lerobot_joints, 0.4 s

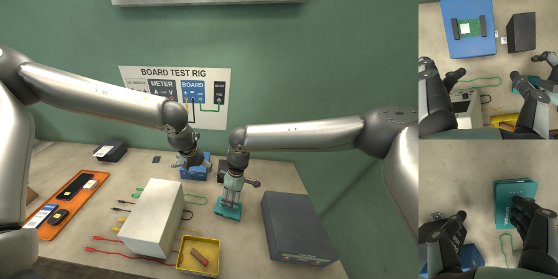R joints 106 10 -114 97 -66 13 4, 500 -14 42, 0 0 -100, -99 12 0, 84, tips 0 -51 145, 23 50 147, 0 50 147, -23 50 147. L joints 127 34 -122 123 -61 -1 -101, 530 143 151, 37 -5 -93, -13 -99 0, 83, tips 0 51 145, 23 -98 133, 0 -50 146, -23 -101 131. Torso joints 672. Base. Camera 141 17 594, 79 15 -59, 18 -98 0
{"right_j1.pos": 106.4, "right_j2.pos": 10.2, "right_j3.pos": -114.5, "right_j4.pos": 97.4, "right_j5.pos": -66.4, "right_j6.pos": 13.2, "right_j7.pos": 3.7, "right_grip.pos": 66, "right_thumb_x.pos": 0.0, "right_thumb_y.pos": -51.0, "right_thumb_z.pos": 144.7, "right_index_x.pos": 23.0, "right_index_y.pos": 50.3, "right_index_z.pos": 146.6, "right_middle_x.pos": 0.0, "right_middle_y.pos": 50.3, "right_middle_z.pos": 146.8, "right_ring_x.pos": -23.0, "right_ring_y.pos": 50.4, "right_ring_z.pos": 147.0, "left_j1.pos": 127.5, "left_j2.pos": 33.6, "left_j3.pos": -121.7, "left_j4.pos": 123.5, "left_j5.pos": -61.3, "left_j6.pos": -1.3, "left_j7.pos": -101.1, "left_grip.pos": 66, "left_thumb_x.pos": 0.0, "left_thumb_y.pos": 51.1, "left_thumb_z.pos": 145.1, "left_index_x.pos": 23.0, "left_index_y.pos": -97.8, "left_index_z.pos": 133.4, "left_middle_x.pos": 0.0, "left_middle_y.pos": -49.9, "left_middle_z.pos": 146.5, "left_ring_x.pos": -23.0, "left_ring_y.pos": -100.9, "left_ring_z.pos": 130.8, "t1.pos": 672.3, "forward.pos": 0.0, "left.pos": 0.0, "turn_left.pos": 0.0}

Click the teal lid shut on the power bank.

{"right_j1.pos": 104.7, "right_j2.pos": 9.9, "right_j3.pos": -115.4, "right_j4.pos": 96.6, "right_j5.pos": -65.3, "right_j6.pos": 11.7, "right_j7.pos": 3.2, "right_grip.pos": 67, "right_thumb_x.pos": 0.0, "right_thumb_y.pos": -52.0, "right_thumb_z.pos": 144.7, "right_index_x.pos": 23.0, "right_index_y.pos": 50.3, "right_index_z.pos": 146.9, "right_middle_x.pos": 0.0, "right_middle_y.pos": 50.4, "right_middle_z.pos": 146.9, "right_ring_x.pos": -23.0, "right_ring_y.pos": 49.4, "right_ring_z.pos": 146.8, "left_j1.pos": 127.3, "left_j2.pos": 33.5, "left_j3.pos": -121.7, "left_j4.pos": 123.0, "left_j5.pos": -61.2, "left_j6.pos": -1.2, "left_j7.pos": -101.5, "left_grip.pos": 65, "left_thumb_x.pos": 0.0, "left_thumb_y.pos": 51.3, "left_thumb_z.pos": 145.0, "left_index_x.pos": 23.0, "left_index_y.pos": -102.4, "left_index_z.pos": 128.7, "left_middle_x.pos": 0.0, "left_middle_y.pos": -49.7, "left_middle_z.pos": 146.5, "left_ring_x.pos": -23.0, "left_ring_y.pos": -102.7, "left_ring_z.pos": 129.0, "t1.pos": 671.6, "forward.pos": 0.0, "left.pos": -0.1, "turn_left.pos": 0.0}
